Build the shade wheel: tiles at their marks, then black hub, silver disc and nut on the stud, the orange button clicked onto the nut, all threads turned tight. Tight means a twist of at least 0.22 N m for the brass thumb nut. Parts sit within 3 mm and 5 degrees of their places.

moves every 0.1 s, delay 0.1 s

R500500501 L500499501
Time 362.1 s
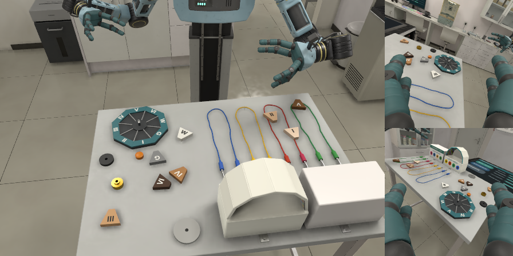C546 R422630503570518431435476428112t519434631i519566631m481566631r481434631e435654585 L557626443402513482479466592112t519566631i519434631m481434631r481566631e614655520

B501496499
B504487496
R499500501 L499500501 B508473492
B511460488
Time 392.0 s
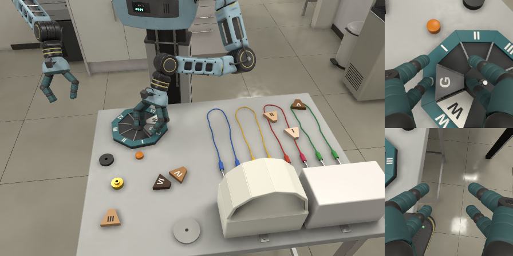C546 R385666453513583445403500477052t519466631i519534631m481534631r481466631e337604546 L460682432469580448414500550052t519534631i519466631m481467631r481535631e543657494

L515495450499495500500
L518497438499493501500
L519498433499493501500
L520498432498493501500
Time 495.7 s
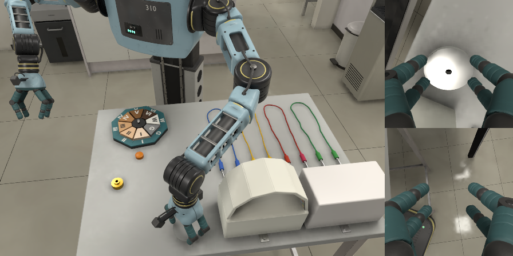C546 R368666431499583444400500502052t519466631i519534631m481534631r481466631e344604533 L494684342500600500437500578057t519536631i519463631m481463631r481537631e537614404

L491479522e513488502
L484484538500503500500
L479489551500504500500
L474494561501505500500
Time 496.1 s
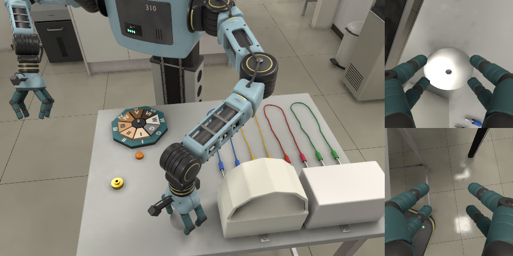C546 R368666431499583444400500502052t519466631i519534631m481534631r481466631e344604533 L492678347500600499438500579057t519536631i519463631m481463631r481537631e541610405

L473497566501505500500
L472499567501506500500
L472500568501506500500
L472500567501506500500
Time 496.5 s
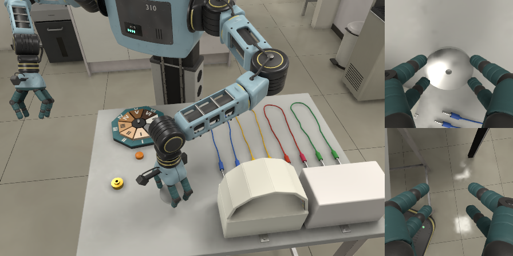C546 R368666431499583444400500502052t519466631i519534631m481534631r481466631e344604533 L483676366500600499443501582057t519536631i519463631m481463631r481537631e547609407

L471500568501505500500
L471500567501505500500
L471499568501505500500
L472499567501506500500
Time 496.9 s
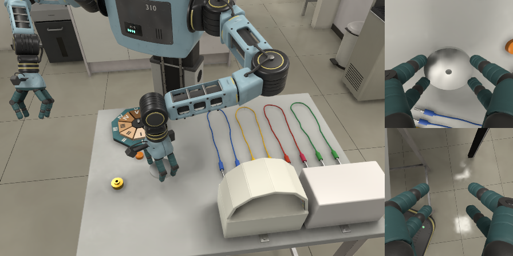C546 R368666431499583444400500502052t519466631i519534631m481534631r481466631e344604533 L474676387500600499448501585057t519536631i519463631m481463631r481537631e547610408

L472499567501506501500e477503492
L472500567501506501500
L472500567501505501500
L472500567501505500500
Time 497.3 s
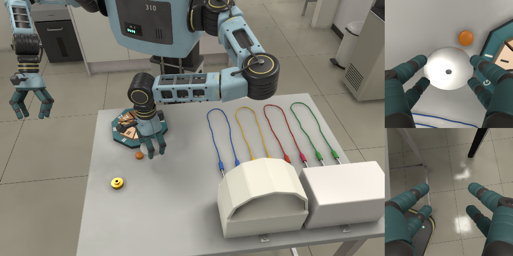C546 R368666431499583444400500502052t519466631i519534631m481534631r481466631e344604533 L465676408500600499453501588057t519536631i519463631m481463631r481537631e541611405

L472500566501505500500
L473499563501505500500
L476500558501505500500
L482502546
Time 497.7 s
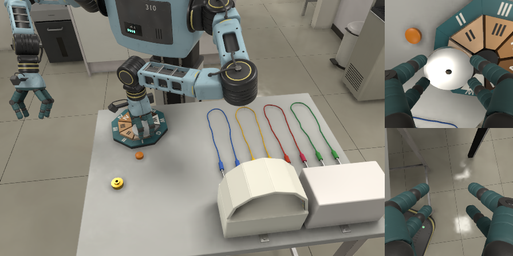C546 R368666431499583444400500502052t519466631i519534631m481534631r481466631e344604533 L456677429500600499458501591057t519536631i519463631m481463631r481537631e527614403

L488505532500503501500
L494504518
hold
hold
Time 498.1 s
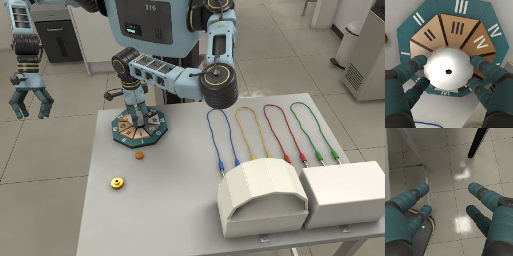C546 R368666431499583444400500502052t519466631i519534631m481534631r481466631e344604533 L450678441500600499462501592057t519536631i519463631m481463631r481537631e516617403

hold
L501500501
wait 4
L502500500
hold
hold
hold
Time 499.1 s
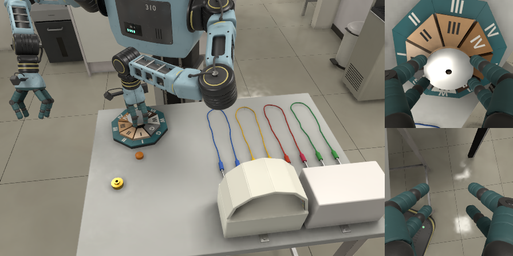C546 R368666431499583444400500502052t519466631i519534631m481534631r481466631e344604533 L450678442500600500462500592057t519536631i519463631m481463631r481537631e516617403

L501501500
L500502500
L500504500
L501507500
L501509500
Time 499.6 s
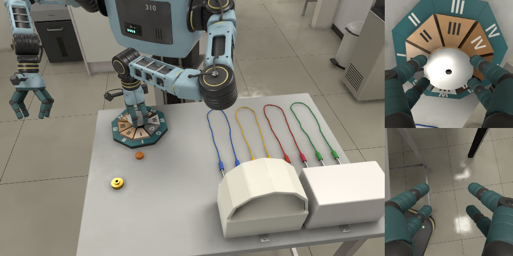C546 R368666431499583444400500502052t519466631i519534631m481534631r481466631e344604533 L450679441500600500462500592057t519536631i519463631m481463631r481537631e516618403

L502510500
L501509501
L501508501
hold
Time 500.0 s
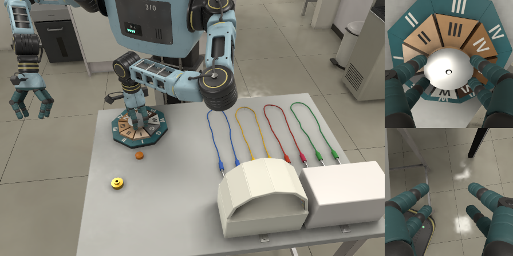C546 R368666431499583444400500502052t519466631i519534631m481534631r481466631e344604533 L450682441500600500462500592057t519536631i519463631m481463631r481537631e516619403

hold
hold
Lt500497500i500505500m500505499r500494499
Lt500499500i500502500m500502500r500498500
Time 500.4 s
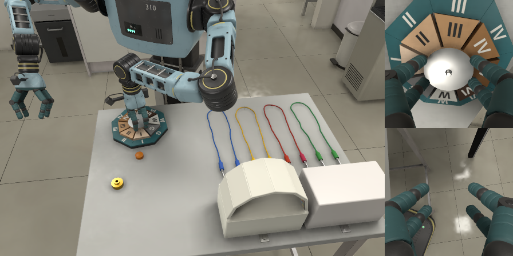C546 R368666431499583444400500502052t519466631i519534631m481534631r481466631e344604533 L450683441500600500462500592057t519536631i519463631m481463631r481537631e516620404

Lt500501500i500499500m500499500r500501500
Lt500503500i500497500m500497500r500503500
Lt500504500i500496500m500496500r500504500
hold
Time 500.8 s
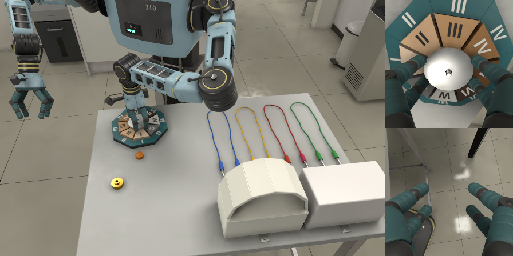C546 R368666431499583444400500502052t519466631i519534631m481534631r481466631e344604533 L450683441500600500462500592060t519538631i519461631m481462631r481538631e516620404

Lt500503500i500498500
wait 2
L502498500
L502496500
L502491500
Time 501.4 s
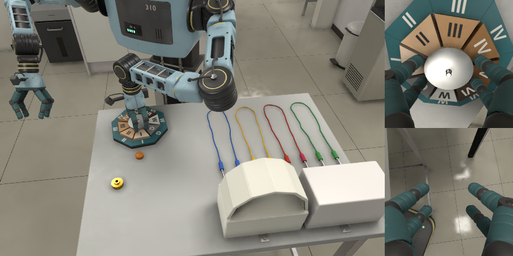C546 R368666431499583444400500502052t519466631i519534631m481534631r481466631e344604533 L450683441500600500462500592067t519542631i519459631m481459631r481541631e516620404

L501486498500499500500
L499487486500494500500
L497490471500488500500
L495495456500482500500
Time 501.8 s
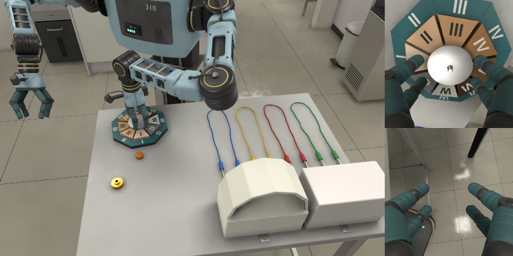C546 R368666431499583444400500502052t519466631i519534631m481534631r481466631e344604533 L450680440500600500460500592067t519542631i519459631m481459631r481541631e517618403

L493497447500478500500
L493499442500476500500
L492499441500476500500
L493499440500476500500
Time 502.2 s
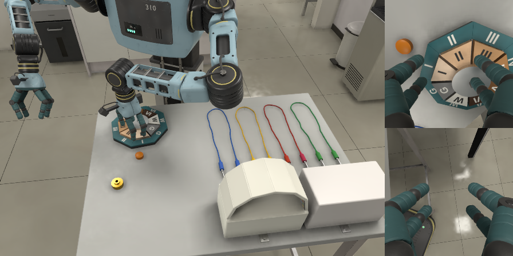C546 R368666431499583444400500502052t519466631i519534631m481534631r481466631e344604533 L448679425500600500442500581067t519542631i519459631m481459631r481541631e520616403

L493499440499476500500
L493500440499476501500
L492500440499476501500
L492500440499475501500
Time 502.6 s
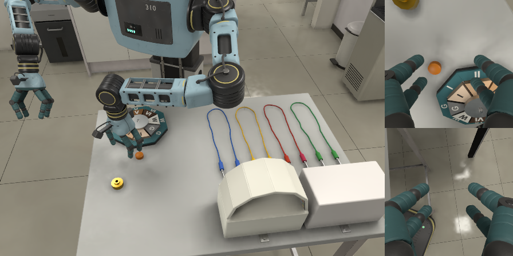C546 R368666431499583444400500502052t519466631i519534631m481534631r481466631e344604533 L445679406501600501422500563067t519542631i519458631m481459631r481541631e521616403

L492500441499476500500
L494503448499478500500
L495506457499482500500
L497511472
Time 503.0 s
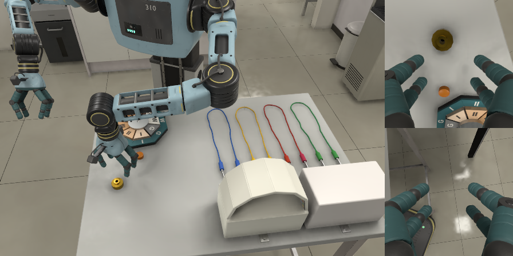C546 R368666431499583444400500502052t519466631i519534631m481534631r481466631e344604533 L442679387501600501409500541067t519542631i519458631m481459631r481541631e517616403

L499513485499494501500
L500511495
hold
hold
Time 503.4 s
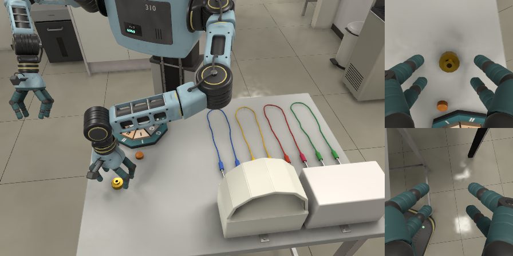C546 R368666431499583444400500502052t519466631i519534631m481534631r481466631e344604533 L441683380500600501405500531067t519542631i519458631m481459631r481541631e514617403

L501500501499500500500
hold
hold
L501504501t500494500i500506500m500506500r500494500
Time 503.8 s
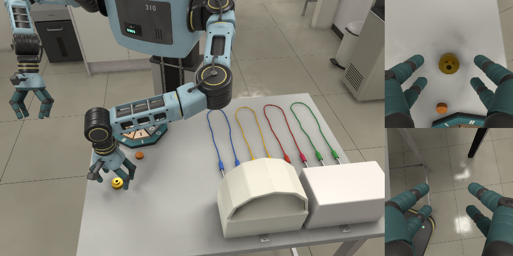C546 R368666431499583444400500502052t519466631i519534631m481534631r481466631e344604533 L441683379500600500405500531067t519542631i519458631m481459631r481541631e513617403

L501508501t500488500i500512500m500512500r500488500
L501512501t500488500i500512500m500512500r500488500
L501512501t500488500i500512500m500512500r500488500
L501511501t500498499i500504499m500504499r500496499
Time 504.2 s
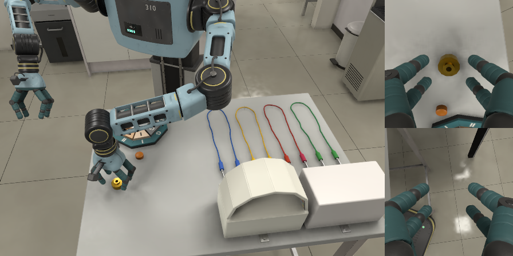C546 R368666431499583444400500502052t519466631i519534631m481534631r481466631e344604533 L441685380500600500405500531048t519532631i519467631m481468631r481532631e513618403

L501508501t500489497i500516496m500517496r500483496
Lt500496500i500505500m500505500r500495500
L502502500
Lt500494499i500509498m500509498r500491498
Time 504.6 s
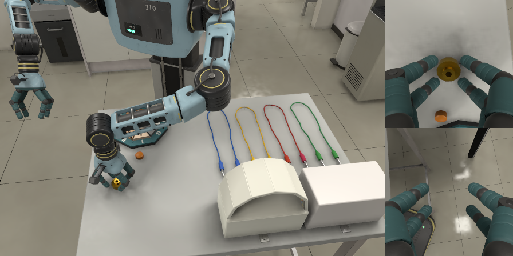C546 R368666431499583444400500502052t519466631i519534631m481534631r481466631e344604533 L441688380500600500405500531026t519522630i519479629m481480630r481520630e513619404

Lt500500501i500499501m500498501r500501501
L501500501m500497501
Lr500506501
Lr500503500
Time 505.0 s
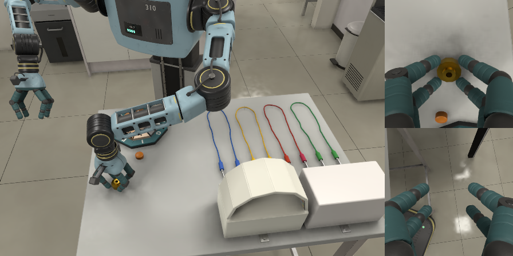C546 R368666431499583444400500502052t519466631i519534631m481534631r481466631e344604533 L441689379500600500405500531025t519521631i519480630m481480631r481520631e513619404

hold
Lt500494500i500505500m500505500r500495500
Lr500496500
Lt500494500i500505500m500505500r500496500
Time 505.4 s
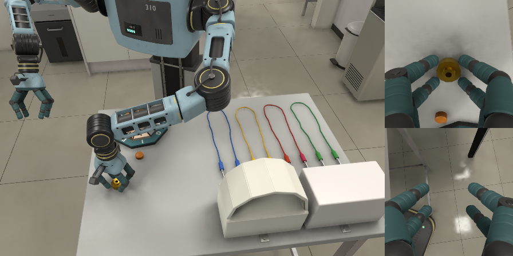C546 R368666431499583444400500502052t519466631i519534631m481534631r481466631e344604533 L441689380500600500405500531023t519519632i519480631m481480631r481521631e513619404

Lt500496500i500505500m500505500r500495500
Lt500498499i500501500m500501500r500498500
Lt500495498i500506498m500506498r500495499
Lt500492497i500510496m500511496r500491497
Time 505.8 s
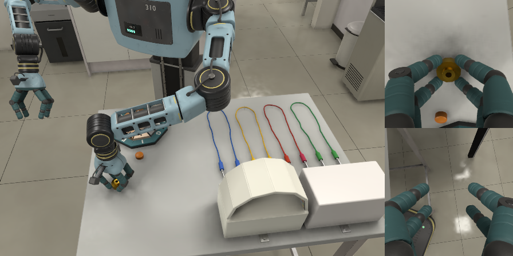C546 R368666431499583444400500502052t519466631i519534631m481534631r481466631e344604533 L441689380500600500405500531016t519516631i519483631m481483631r481517631e513619404

Li500511495m500512495r500490496
L501497500i500510496
L501493501i500508497m500509497r500493497
L501488501t499495498i500507498m500508497r500494498
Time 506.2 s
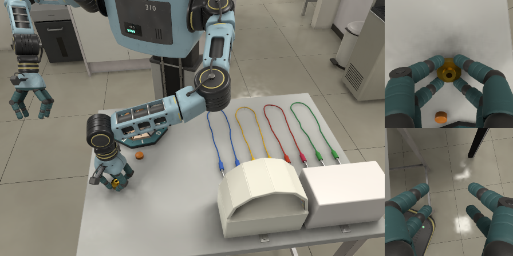C546 R368666431499583444400500502052t519466631i519534631m481534631r481466631e344604533 L441688379500600500405500531011t519514631i519486630m481486630r481515630e513619404

L501483501
L501483500
L502488500
Lt499494498i500509497m500510497r500492497
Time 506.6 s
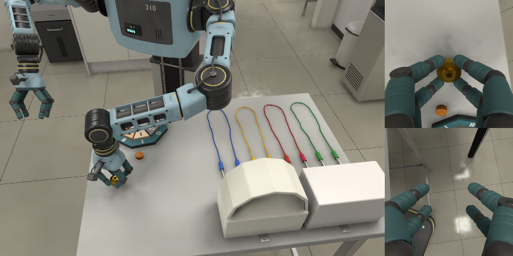C546 R368666431499583444400500502052t519466631i519534631m481534631r481466631e344604533 L441684380500600500405500531012t519514631i519486630m481485630r481515630e513618403

Lt499493497i500510496m500511496r500491496
L501498501t500492497r500490496
Lm500511495
Li500510496m500512495
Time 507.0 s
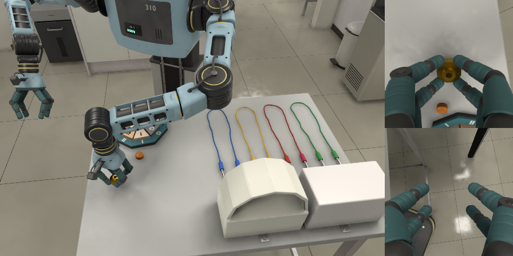C546 R368666431499583444400500502052t519466631i519534631m481534631r481466631e344604533 L441683379500600500405500531011t519513630i519486630m481485631r481514630e514617403

hold
L501498500
L501491501
L502483503500499500500
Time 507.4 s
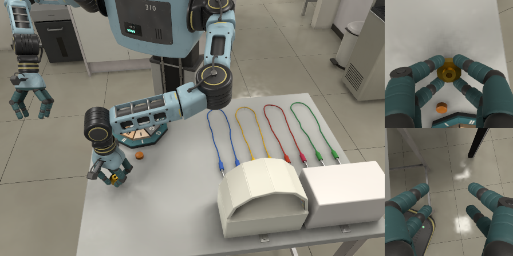C546 R368666431499583444400500502052t519466631i519534631m481534631r481466631e344604533 L441683380500600500405500531010t520513630i519487630m481486630r481514630e513617403

L503479513500495500500
L505480526500490500500
L508486543500484500500
L510491556500479500500
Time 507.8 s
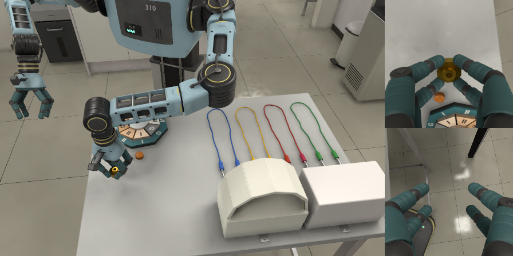C546 R368666431499583444400501502052t519466631i519534631m481534631r481466631e344604533 L442677384500600500403500525010t520513630i519487630m481486630r481514630e515615403

L511496564501475500500
L512499568501474500500t499494497m500510496r500491496
L511500569501473500500e507505501
L511500570501473500500
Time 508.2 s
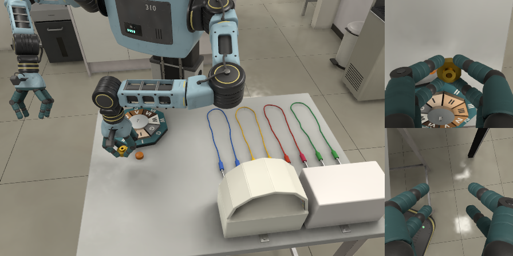C546 R368666431499583444400501502052t519466631i519534631m481534631r481466631e344604533 L445676404500600499400500499010t519513630i519487630m481486630r481514630e521616403

L511500570501473500500t499492497i500512495m500513495r500488496
L512499569501473500500t499490496i500515493m500516493r500486494
L512500567501474500500r500485494
L511500562501476500500t499490496i500515493m500516493
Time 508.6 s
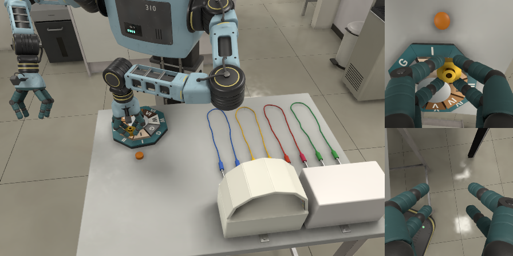C546 R368666431499583444400501502052t519466631i519534631m481534631r481466631e344604533 L448676425499600499405499470010t519513630i519487630m481486630r481514630e521618403

L508503549501482499500
L506505534501487500500
L504505519
L503503510501496500500
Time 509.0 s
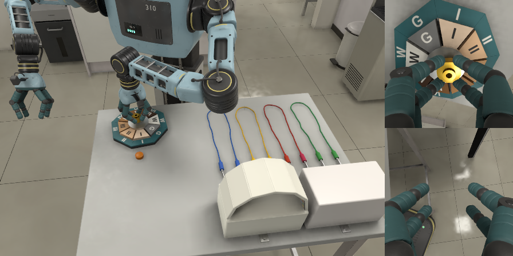C546 R368666431499583444400501502052t519466631i519534631m481534631r481466631e344604533 L450677440500600499412499452009t519513630i519487630m481486630r481514630e518622404

hold
hold
hold
hold
L501501500
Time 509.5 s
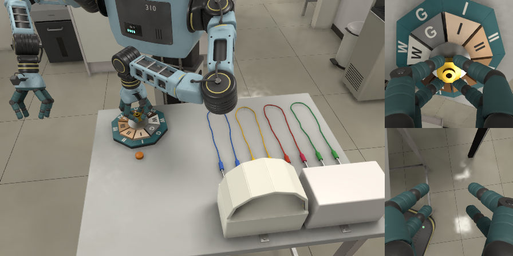C546 R368666431499583444400500502052t519466631i519534631m481534631r481466631e344604533 L450677441500600500414500450009t519513630i519487630m481486630r481514630e517623404

L501502500
L501504500
L501506500
L501506500
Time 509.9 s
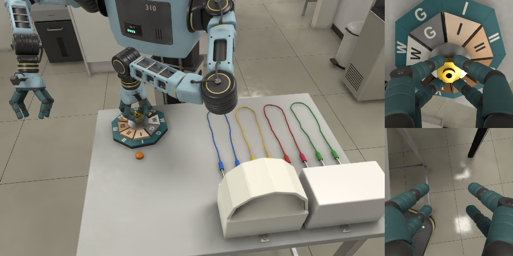C546 R368666431499583444400500502052t519466631i519534631m481534631r481466631e344604533 L450678441500600500414500450009t519513630i519487630m481486630r481514630e517623405

L501504501500504500500
L502502501500523500500
L501500501500545500500i500514494m500515493r500487494
L501500500500562500500
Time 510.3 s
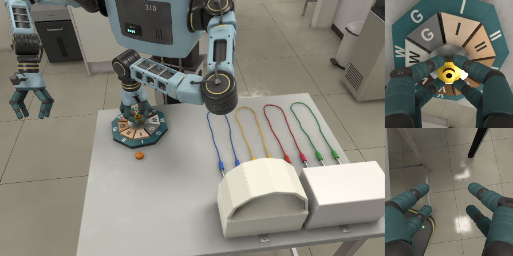C546 R368666431499583444400500502052t519466631i519534631m481534631r481466631e344604533 L450680441500600500408500460009t519512630i519487630m481486630r481514630e517624405

L501500500500570500500
L501500501500572501500
L501500501500573501500
L501500501500574500500
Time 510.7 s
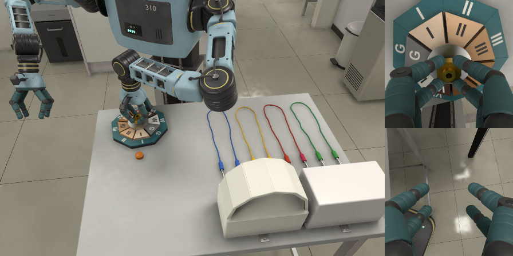C546 R368666431499583444400500502052t519466631i519534631m481534631r481466631e344604533 L450680441500600500406500533009t519512630i519487630m481486630r481514629e516620403

L501500501500574500500
L501500501500574500500
L502500501500574500500
L502500501500574500500
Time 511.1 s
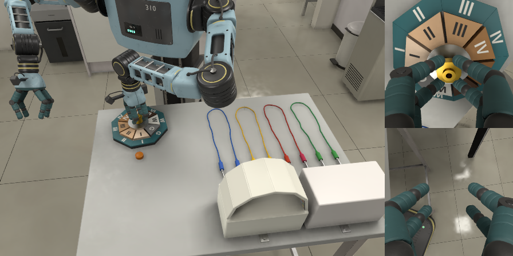C546 R368666431499583444400500502052t519466631i519534631m481534631r481466631e344604533 L450680441500600500459500591009t519512630i519487630m481486630r481514629e515615403

L502500501500574500500
L502500501500574500500e497485498
L502500501500574500500
L502500500500574500500
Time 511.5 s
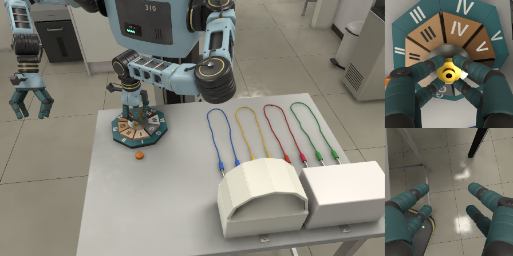C546 R368666431499583444400500502052t519466631i519534631m481534631r481466631e344604533 L450680441500600500538500592009t519512630i519487630m481486630r481513629e514611402

L502500500500574500500
L502500500500574500500
L502500500500574500500
L502500500500574500500
